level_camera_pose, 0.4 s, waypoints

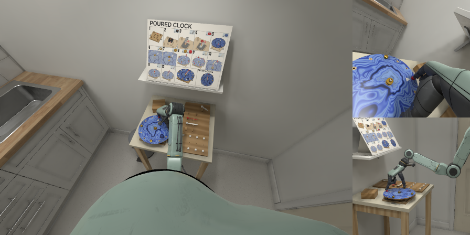R -84 758 547, 1 100 0, -57 1 82, 83, tips 20 -13 147, 19 126 148, 8 53 90, -13 48 80. Base. Head -17 53. Camera 822, 0 79 61, 100 0 0
R479689387501600500443501582083t500500500i500500500m500500500r500500500 B500500500 E500500

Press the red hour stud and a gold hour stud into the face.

R480686387499600501444499583075t500505501i502495502r500500501
